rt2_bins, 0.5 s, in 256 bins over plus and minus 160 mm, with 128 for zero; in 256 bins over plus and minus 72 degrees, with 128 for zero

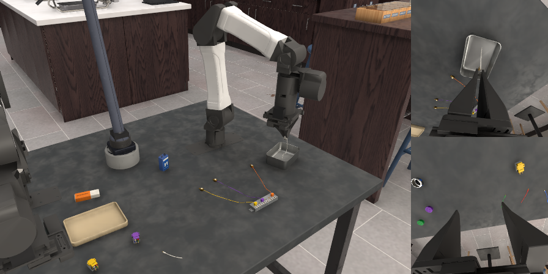R 397 -296 121, -1 0 -100, -7 100 0, 75. L 257 423 91, 2 -2 -100, 90 43 0, 7. Camera 892 -250 575, -75 46 -48, 52 85 0

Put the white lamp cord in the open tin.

0 128 128 128 128 128 128 0 125 104 80 128 128 127 255
